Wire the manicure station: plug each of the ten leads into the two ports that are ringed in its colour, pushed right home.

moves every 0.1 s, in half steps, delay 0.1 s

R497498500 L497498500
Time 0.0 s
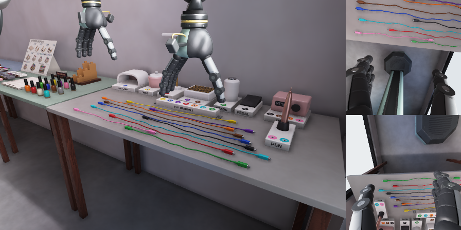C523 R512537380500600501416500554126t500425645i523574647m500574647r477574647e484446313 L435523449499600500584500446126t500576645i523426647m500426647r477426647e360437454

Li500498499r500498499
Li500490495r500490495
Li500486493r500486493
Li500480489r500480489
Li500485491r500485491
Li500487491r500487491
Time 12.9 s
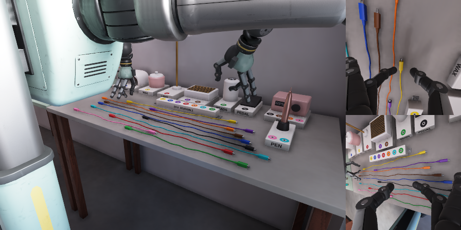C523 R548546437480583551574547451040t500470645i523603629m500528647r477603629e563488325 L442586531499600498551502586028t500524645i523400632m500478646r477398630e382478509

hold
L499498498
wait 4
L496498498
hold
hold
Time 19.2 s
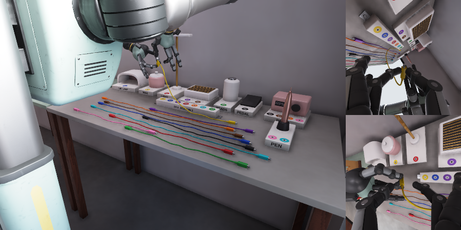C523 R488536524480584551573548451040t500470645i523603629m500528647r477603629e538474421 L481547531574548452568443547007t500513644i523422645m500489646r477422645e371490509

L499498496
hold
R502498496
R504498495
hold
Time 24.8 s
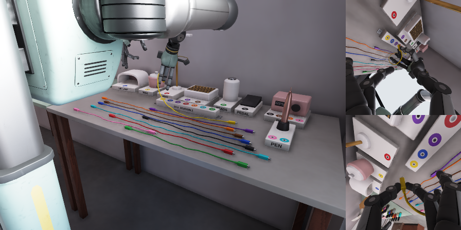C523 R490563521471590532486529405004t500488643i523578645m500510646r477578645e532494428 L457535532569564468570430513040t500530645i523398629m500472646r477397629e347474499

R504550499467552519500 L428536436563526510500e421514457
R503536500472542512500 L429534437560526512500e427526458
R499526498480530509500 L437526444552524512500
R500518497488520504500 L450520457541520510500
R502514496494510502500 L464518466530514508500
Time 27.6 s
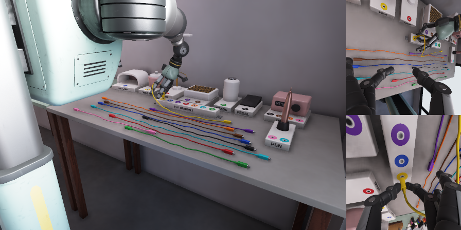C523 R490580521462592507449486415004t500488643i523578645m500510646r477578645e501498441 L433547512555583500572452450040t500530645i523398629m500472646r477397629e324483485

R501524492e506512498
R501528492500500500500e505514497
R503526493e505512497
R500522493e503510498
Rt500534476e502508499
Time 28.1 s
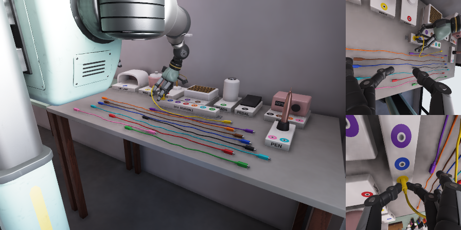C523 R490583521462592508449486415004t500490641i523578645m500512646r477578645e504498440 L433547512556583500572452450040t500530645i523398629m500472646r477397629e324483485

hold
R501518492
hold
R501516492
R500506493
R498498494e506494498
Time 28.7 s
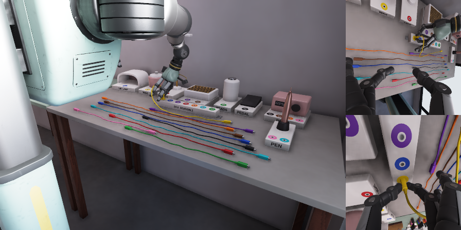C523 R490583521462592508449486415004t500490641i523578645m500512646r477578645e504497440 L433547512556583500572452450040t500530645i523398629m500472646r477397629e324483485

R498496494e509492499
Re506494498
hold
hold
hold
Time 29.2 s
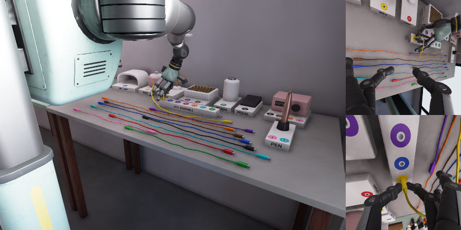C523 R490582521462592508449486415004t500490642i523578645m500511646r477578645e507495440 L433547513556583500572452450040t500530645i523398629m500472646r477397629e324483485

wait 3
R500496493
hold
hold
Rt500534476m500447450
Rt500524486i500506497m500458468r500506497
Rt500501499i500517491m500487492r500517491
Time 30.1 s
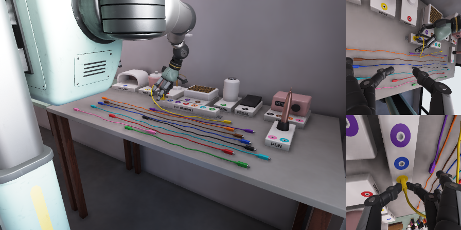C523 R490582521462592508449486415004t500490642i523579644m500511646r477579644e507495439 L433547513555583500572452450040t500530645i523398629m500472646r477397629e324483485

Rt500483503i500520488m500513500r500520488
Rt500480503i500516489m500518500r500516489
Rt500479503i500511491m500520501r500512491
Rt500489501m500511501r500509492
Rt500497500m500503500r500507494
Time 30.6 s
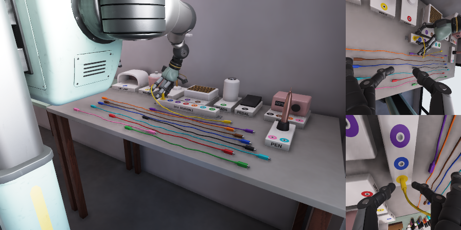C523 R490582521462592508449486415040t500471645i523600631m500528646r477600631e507495439 L433547513556583500572452450040t500530645i523398629m500472646r477397629e324483485

R498498494m500499500
Rm500498500
R501496494
R509486491
R519470489r500499501
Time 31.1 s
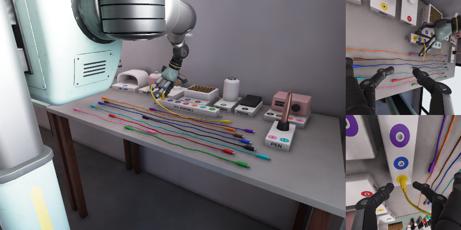C523 R491581520462592508449486415040t500470645i523602629m500528647r477606626e508494439 L433547513556583500572452450040t500530645i523398629m500472646r477397629e324483485

R532450490r500498501
R542432497r500498502
R545422512r500499501
R542416525e462474512
R523412516500500500500r500499501e488456501
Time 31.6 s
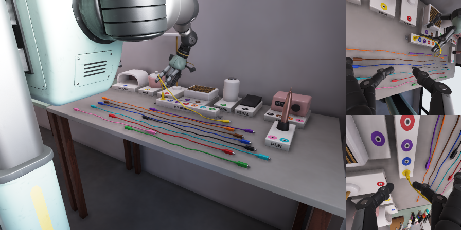C523 R501564523462592508449486415040t500470645i523602629m500528647r477603629e507486439 L433547513555583500572452450040t500530645i523398629m500472646r477397629e324483485

R510408500e503444493
R503408493
R500410493r500501499
R498412494r500501498
R497418495r500502498e491462494
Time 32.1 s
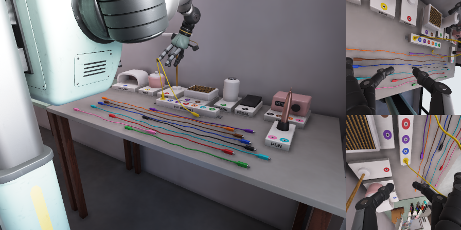C523 R502542524462592508449487415040t500470645i523602629m500528647r477602630e507473438 L433547512555583500572452450040t500530645i523398629m500472646r477397629e324483485

R498448494r500501499e497476495
Re497498500
hold
hold
hold
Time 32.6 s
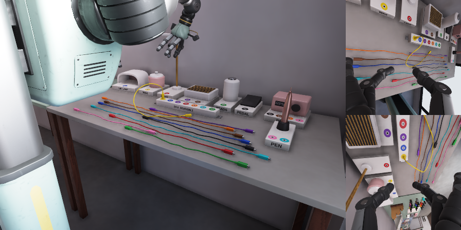C523 R502533524462592508449486415040t500470645i523602629m500528647r477603629e507467436 L433547513555583500572452450040t500530645i523398629m500472646r477397629e324483485

hold
hold
hold
hold
hold
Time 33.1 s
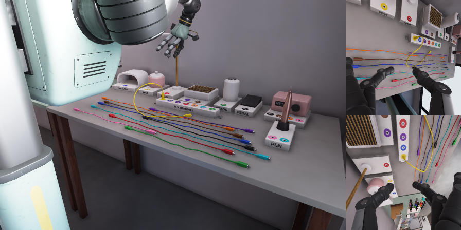C523 R502533524462592508449486415040t500470645i523602629m500528647r477603629e507467436 L433547513556583500572452450040t500530645i523398629m500472646r477397629e324483485

hold
hold
hold
R506508484502494496500t500503500m500497500
R511520470504488492500t500505500m500495500
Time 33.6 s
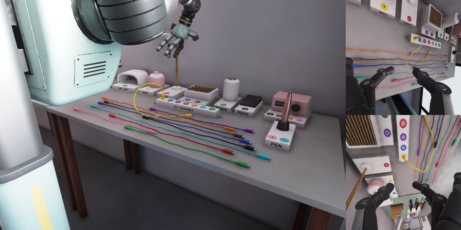C523 R502534523463593507451487414039t500470645i523602629m500527647r477603629e508466436 L433547513556583500572452450040t500530645i523398629m500472646r477397629e324483485

R516532457504480488500m500495500
R521542446504474485500t500502500m500499500
R528554432505472482500t500508498i500498502m500488496r500498502
R531564419505470482500t500501500i500501500m500499500r500500501
R532568414505468482500t500504499i500500501m500495499
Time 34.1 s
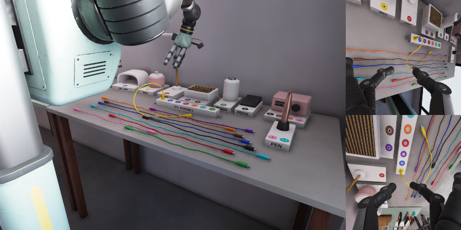C523 R508545510474596505468496405025t500476644i523602629m500519645r477602630e518460429 L433547513556583500572452450040t500530645i523398629m500472646r477397629e324483485

R532568414503470483500t500499501m500504502e552496466
R532568417500470483500e549514473
R531572419500470483500i500501499r500501499e547526477
R529578426499470484500i500501499e542538483
R525578434499470484500e533546491
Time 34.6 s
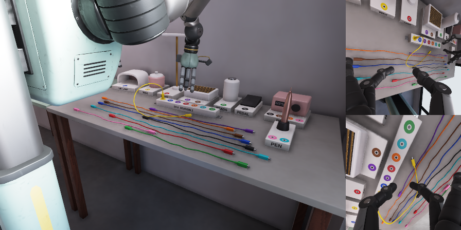C523 R518567487491600501499501400028t500476645i523602629m500521647r477601631e537463417 L433547513556583500572452450040t500530645i523398629m500472646r477397629e324483485

R519576450497474485500r500502498e520546501
R511568468498478490500e504540512
R504552485499484491500e494532516
R501538494498490494500e494534516
R500522497e498530511
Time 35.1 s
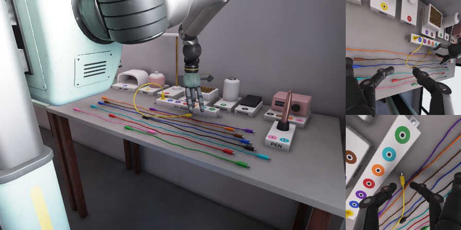C523 R521583480500600498517498401028t500476645i523603629m500522647r477601631e539471418 L433547513555583500572452450040t500530645i523398629m500472646r477397629e324483485

R500512497e504520502
R500504497502500499500
hold
hold
hold
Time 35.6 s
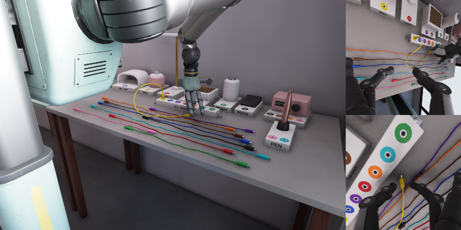C523 R521586480501600498518498402028t500476645i523603629m500522647r477601631e540475419 L433547513555583500572452450040t500530645i523398629m500472646r477397629e324483485

hold
hold
hold
R502498499
R503500500
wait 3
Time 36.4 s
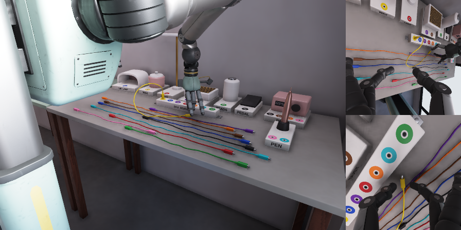C523 R521586480501600498518498402028t500476645i523603629m500522647r477601631e539475420 L433547513555583500572452450040t500530645i523398629m500472646r477397629e324483485

R499506498t500504500m500496500r500502498
R497514500t500505500m500495500
R496520498t500505500
R498520497t500509497i500498502m500487495r500501499
R500518497t500501500i500500501m500499500r500502498
R500516497t500500501r500503497
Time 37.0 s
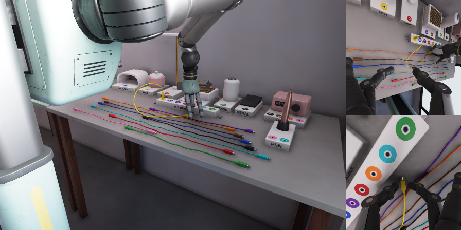C523 R520590480501600498518498402012t500483644i523602630m500512645r477600632e539478421 L433547513556583500572452450040t500530645i523398629m500472646r477397629e324483485

R499512498t500498501
R499508498
R500504497i500501499r500504496
hold
Rr500503497
Ri500502498
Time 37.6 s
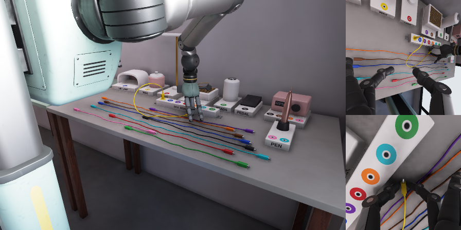C523 R521593481501600499518499402016t500483644i523601631m500516647r477600632e539480421 L433547513556583500572452450040t500530645i523398629m500472646r477397629e324483485

Rt500500501m500498500
Rt500503501m500495500r500503497
hold
Rt500504501i500502498m500495500r500503497
Rt500505500m500495500
Rt500501499m500498499
Rt500504498i500501499m500494497r500503498
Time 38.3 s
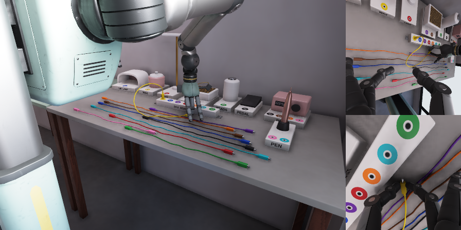C523 R520592481501600499518499402009t500485645i523601631m500512647r477599632e539480421 L433547513556583500572452450040t500530645i523398629m500472646r477397629e324483485

Rt500507497i500498501m500489495r500499500
Rt500509496i500495504m500487494r500496503
Ri500493505m500488495r500494505
Rt500508497i500495504r500494505
Ri500497502r500493505
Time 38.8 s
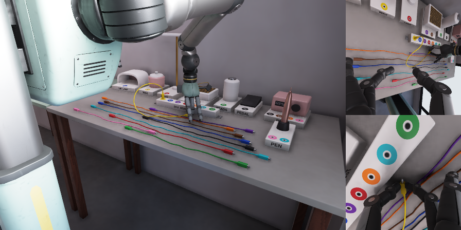C523 R521593481501600499518499402007t500486644i523593637m500510646r477596634e539480421 L433547513556583500572452450040t500530645i523398629m500472646r477397629e324483485

Rr500494504
R501500494i500499500r500495503 L502496499
R499488496i500498501r500495503 L507492510
R498470497500500503500i500496502r500495503 L513488522
R491448509505500507500t500508497i500494503r500495503 L521482537
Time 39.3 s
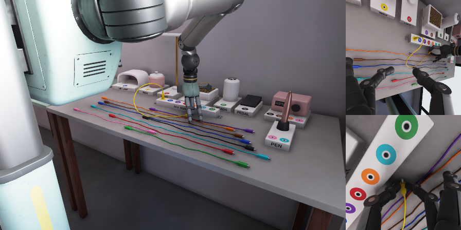C523 R520591481501600498518498402007t500486644i523588640m500510646r477587641e539478420 L434546514556583500572452450040t500530645i523398629m500472646r477397629e326481486

R485436520509502513500 L527478549
R468430537516502523500i500495503r500497501 L536472565499498498500e552458532
R456432555521502529500i500495502 L542466578
R447436567522502531500r500498501 L547464582
R443444572520504532500r500496502 L550470575
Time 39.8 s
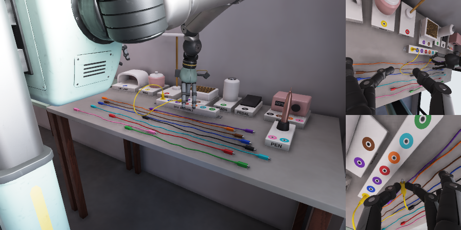C523 R512574491483598511515514402007t500486644i523580644m500510646r477582643e543474415 L443540532556583499572451451040t500530645i523398629m500472646r477397629e340471495

R440448574521504534500i500498501 L552480561500498500500
R441450573523502533500 L548490537
R440448571523502533500 L541498513
R440448571523504533500 L530506494
R437450574523504533500 L519506489
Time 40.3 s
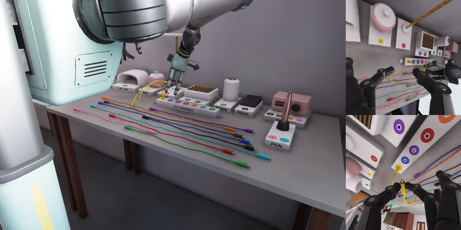C523 R497561510458586528506534406007t500486644i523577645m500510646r477578645e544479416 L454537544556583499573451452040t500530645i523398629m500472646r477397629e352468500

R437452574521502534500 L509504491
R435454575522502536500 L504502495
R437460571523502533500
R441472559520502528500
R449484546515502521500
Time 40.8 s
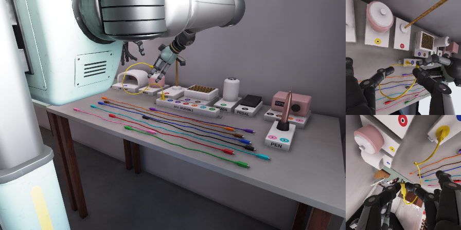C523 R477547533434559545490553416007t500486644i523577645m500510646r477578645e537492424 L457539543556583500573451452040t500530645i523398629m500472646r477397629e354468501

R459494531511502516500
R471498521508502511500
R481500511
R488500504502500503500
hold
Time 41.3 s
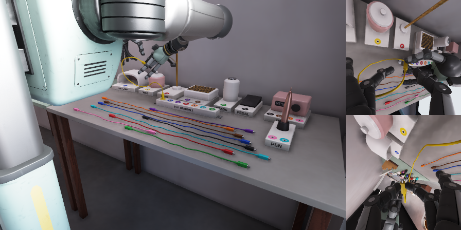C523 R469546540428549550483557420007t500486644i523577645m500510646r477578645e533498427 L457538543556583500573451452040t500530645i523398629m500472646r477397629e354468501

R500498497
hold
hold
hold
L504506495497496495500t500497500m500503500
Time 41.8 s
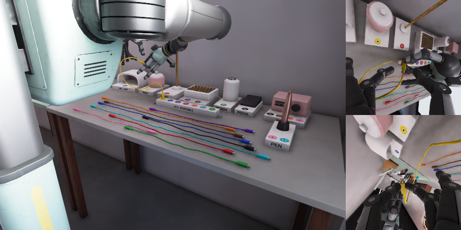C523 R468547541428548550482557420007t500486644i523577645m500510646r477578645e532498427 L457538543556583500573451452040t500530645i523398629m500472646r477397629e354468501

L508516490494494492500t500496500m500505500
L508522490494492492500t500496500
L508522490494492492500t500496500m500505500
L510520490t500496500m500505500
L515520490500498497500t500496500m500505500
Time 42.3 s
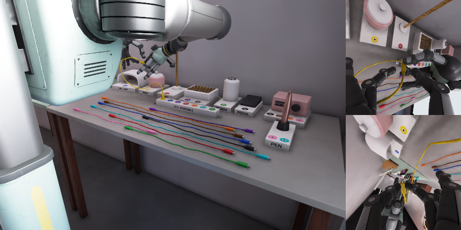C523 R468547541428548550482557420007t500486644i523577645m500510646r477578645e532498427 L459543542560580500572445458032t500526644i523398629m500477646r477397629e352472501

L511514492t500496500m500505500
L507506495t500496500m500505500
L502500496500500500500t500496500m500505500
Lt500496500m500505500
Lt500496500m500505500
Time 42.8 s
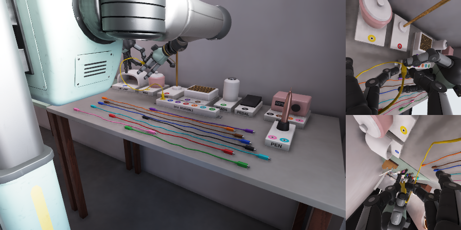C523 R468547541428548550482557420007t500486644i523577645m500510646r477578645e532498427 L461546541561579500572444459019t500520644i523398629m500484647r477397629e352474502

Lt500496500m500505500
Lt500496500m500505500
Lt500496501m500505500
Lt500494498i500500501m500511495r500501501
Lt500477489i500503503m500535478r500504503
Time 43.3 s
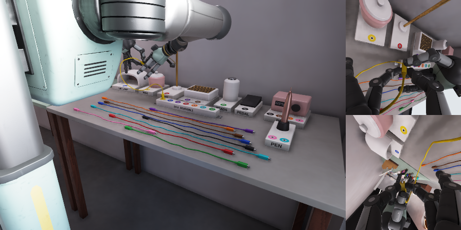C523 R468547541428548550482557420007t500486644i523577645m500510646r477578645e532498427 L461546541561579500572444459009t500516645i523398629m500489647r477397629e352474502

Lt500464476i500506505m500550456r500506505
Lt500460471i500506505m500553448r500506505
Rt500506498m500492497 Lt500461472i500506505r500506505
Rt500502499m500497499 Lt500462473i500506505r500506505
Rt500499500m500501500 Li500507505r500507505
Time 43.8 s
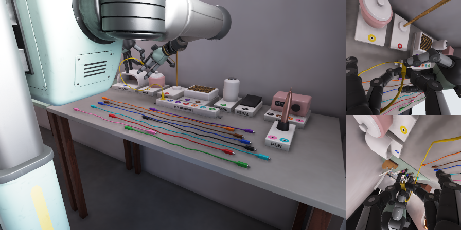C523 R468546541428548550482557420007t500486644i523577645m500510646r477578645e532498427 L461546541561579500572444459004t500513643i523404635m500491646r477405635e352474502

Li500507505r500506504
Rt500499500m500501500 Li500506504
Rt500499500m500501500 Li500506504r500504503
Rt500497500m500503500 Li500504502r500504503
Rt500492500i500508496m500508500r500508496
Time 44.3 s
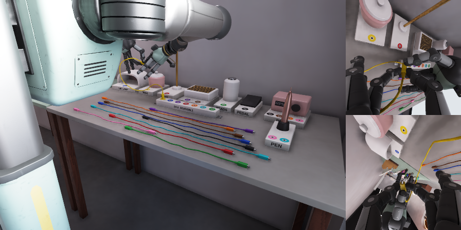C523 R468547541428548550482557420011t500484645i523577645m500512646r477578645e532498427 L461546541561579500572444459004t500513643i523413641m500491646r477412640e352474502

Rt500491500i500514492m500509500r500514492 Li500501501r500499499
Rt500494500i500517490r500518489 Li500503501
Rt500498500i500513491r500516489
Ri500511492r500511492 Li500500499
Ri500508494r500506495 Li500502501
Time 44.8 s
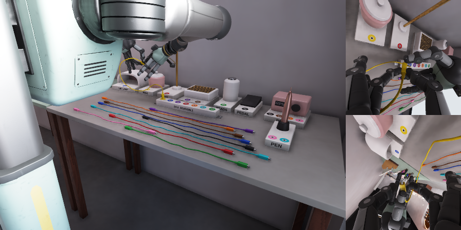C523 R468547541428548550482557420027t500476645i523593636m500521646r477596635e532498427 L461546541561579500572444459004t500513643i523418644m500491646r477416643e352474502

Rr500503497 Li500504502
R502496496i500504497r500502498
R510492490r500502498 L492494499
R520484483r500504497 L482492503498498501500
R534472479 L476494512490486502500e499494498
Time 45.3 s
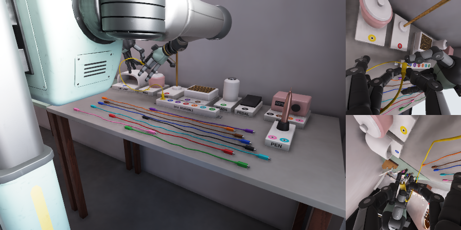C523 R470546540428548550482557420028t500476645i523603629m500522646r477600632e534498425 L460546541561579500572444459004t500513643i523422645m500491646r477416643e351474501

R544460479r500502498 L477500523478470503500
R549450490 L488516535464452508500
R553444499499500498500 L501530543454438511500
R563450482493502497500 L512538548452428512500
R572464452489502495500 L517538545455428512500
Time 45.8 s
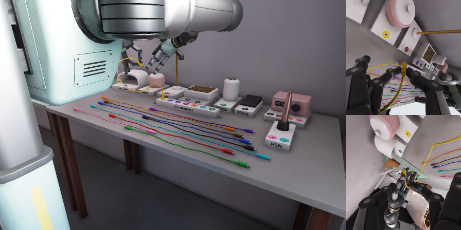C523 R482534537429549550482557420028t500476645i523603629m500522646r477603629e540489421 L456550550556583499582444509004t500513643i523422645m500491646r477416643e359475504

R579488428484504491500 L519538541456426511500
R580516415478508489500e544464447 L522540538456424511500
R577532412474510487500e538468449 L519544538458424510500
R575534416475508486500 L517546535461424510500
R575536416475508486500 L513552530461422510500
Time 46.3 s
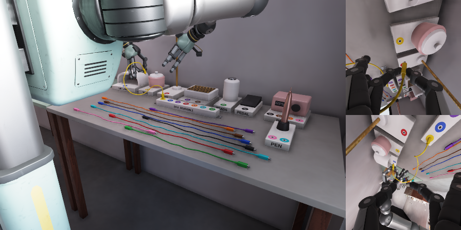C523 R502535520436562545481545412028t500476645i523603629m500522646r477603629e551482408 L461561561548588500560467573004t500513643i523422645m500491646r477416643e373481508

R575534416476510487500 L512552524464424511500
R574534414475510486500 L508548514470434509500
R576534413477510484500 L506540505477446506500
R572534415477510484500 L500528500485462506500
R574534414477512484500 L498520497491474504500
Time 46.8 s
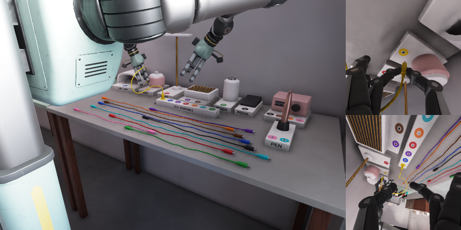C523 R523546497449579535477527407028t500476645i523603629m500522646r477603629e559477394 L464575567540592501503498600004t500513643i523422645m500491646r477416643e388490509

R574534417479512483500 L500512497496488501500
R574536417479512483500e510486469 L499506498
R575536416479514483500e508486470 L499502498500500500500
R575534416480514482500e508490470
R575536416480514482500e508498473
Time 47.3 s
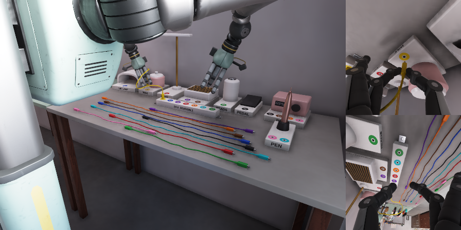C523 R546557472467592522467511406028t500476645i523603629m500522646r477603629e564473380 L463579568538593501491503600004t500513643i523422645m500491646r477416643e391493509

R575536416480514482500e506498474
R574536417480514482500
R574536417482514481500
R572546418483516480500
R565554425483514480500
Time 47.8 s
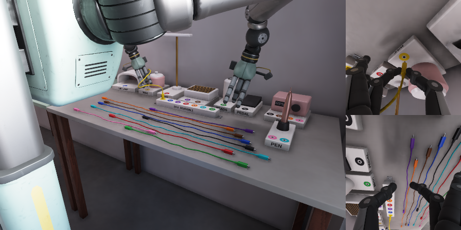C523 R565566452483598510457502410028t500476645i523603629m500522646r477603629e565473373 L463579568538593501491503600004t500513643i523422645m500491646r477416643e391493509

R547560442486512483500
R529560465488510486500
R513552481492508489500
R504538495496506491500e497510524
R499524498
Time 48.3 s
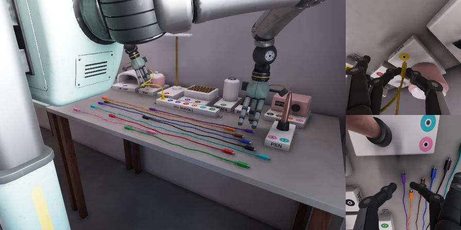C523 R577582438498600500447498415028t500476645i523603629m500522646r477603629e567479372 L464579568538593501491503600004t500513643i523422645m500491646r477416643e391493509

R497512500
R497504500500500500500
hold
R499498498
hold
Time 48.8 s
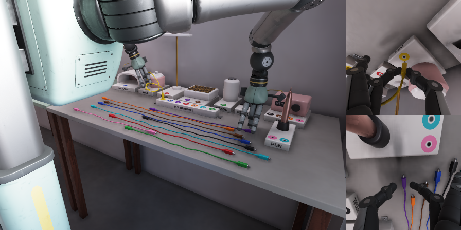C523 R577586438500600499446499416028t500476645i523603629m500522646r477603629e566479374 L463579568538593501491503600004t500513643i523422645m500491646r477416643e391493509

hold
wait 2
R497498500 L498498497
L496498498
R497498500
hold
